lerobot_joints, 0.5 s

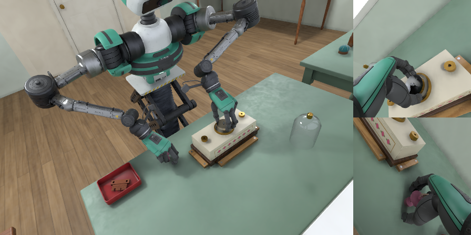R joints 103 82 -118 127 53 -39 36, 437 -240 15, -1 -1 -100, 90 43 -1, 56, tips 15 11 125, 24 82 125, 6 82 125, -10 41 66, -22 39 60. L joints 112 23 -110 108 55 -72 95, 519 -8 103, 5 1 -100, -100 -1 -5, 45, tips 15 -15 124, 24 -73 125, 6 -75 125, -10 -43 55, -22 -42 51. Torso joints 219. Base. Camera 966 -426 674, -68 35 -64, 56 81 -16
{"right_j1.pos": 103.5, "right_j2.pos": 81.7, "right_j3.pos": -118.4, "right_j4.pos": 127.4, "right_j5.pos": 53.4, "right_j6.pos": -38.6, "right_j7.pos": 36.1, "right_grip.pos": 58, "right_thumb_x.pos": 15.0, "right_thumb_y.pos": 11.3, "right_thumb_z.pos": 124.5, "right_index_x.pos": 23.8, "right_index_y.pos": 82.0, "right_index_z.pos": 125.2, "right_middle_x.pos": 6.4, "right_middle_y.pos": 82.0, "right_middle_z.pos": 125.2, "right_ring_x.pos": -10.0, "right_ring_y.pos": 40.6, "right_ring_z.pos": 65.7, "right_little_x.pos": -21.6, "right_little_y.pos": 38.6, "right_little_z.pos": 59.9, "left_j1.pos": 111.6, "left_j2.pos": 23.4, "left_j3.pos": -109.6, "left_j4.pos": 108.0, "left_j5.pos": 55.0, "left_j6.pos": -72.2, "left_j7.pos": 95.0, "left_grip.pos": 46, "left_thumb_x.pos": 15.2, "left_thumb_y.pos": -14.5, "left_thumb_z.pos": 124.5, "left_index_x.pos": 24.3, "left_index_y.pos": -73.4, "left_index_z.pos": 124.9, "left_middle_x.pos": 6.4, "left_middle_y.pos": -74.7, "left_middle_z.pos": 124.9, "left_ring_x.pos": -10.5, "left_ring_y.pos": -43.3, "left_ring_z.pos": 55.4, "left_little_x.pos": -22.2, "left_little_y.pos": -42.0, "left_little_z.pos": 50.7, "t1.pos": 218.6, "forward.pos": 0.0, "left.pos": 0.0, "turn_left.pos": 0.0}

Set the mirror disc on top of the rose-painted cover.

{"right_j1.pos": 103.5, "right_j2.pos": 81.6, "right_j3.pos": -118.4, "right_j4.pos": 127.4, "right_j5.pos": 53.5, "right_j6.pos": -38.6, "right_j7.pos": 36.1, "right_grip.pos": 58, "right_thumb_x.pos": 15.5, "right_thumb_y.pos": 10.5, "right_thumb_z.pos": 124.4, "right_index_x.pos": 23.8, "right_index_y.pos": 82.4, "right_index_z.pos": 125.2, "right_middle_x.pos": 6.3, "right_middle_y.pos": 81.9, "right_middle_z.pos": 125.3, "right_ring_x.pos": -10.1, "right_ring_y.pos": 40.4, "right_ring_z.pos": 65.0, "right_little_x.pos": -21.3, "right_little_y.pos": 38.6, "right_little_z.pos": 60.0, "left_j1.pos": 111.3, "left_j2.pos": 23.5, "left_j3.pos": -109.6, "left_j4.pos": 108.3, "left_j5.pos": 54.5, "left_j6.pos": -72.3, "left_j7.pos": 95.3, "left_grip.pos": 31, "left_thumb_x.pos": 16.5, "left_thumb_y.pos": -30.2, "left_thumb_z.pos": 122.4, "left_index_x.pos": 23.3, "left_index_y.pos": -68.1, "left_index_z.pos": 124.0, "left_middle_x.pos": 5.9, "left_middle_y.pos": -68.1, "left_middle_z.pos": 123.6, "left_ring_x.pos": -10.7, "left_ring_y.pos": -43.6, "left_ring_z.pos": 55.2, "left_little_x.pos": -21.8, "left_little_y.pos": -41.9, "left_little_z.pos": 50.7, "t1.pos": 218.6, "forward.pos": 0.0, "left.pos": 0.0, "turn_left.pos": 0.0}
